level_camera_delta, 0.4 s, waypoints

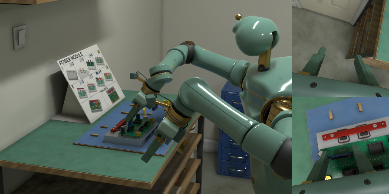R -53 599 1755, -53 83 18, 32 0 95, 49. L 13 520 1219, -54 83 13, 24 1 97, 60. Camera 702, 0 29 96, 100 -1 0

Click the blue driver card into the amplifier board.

R499504500500500500491 L500500500
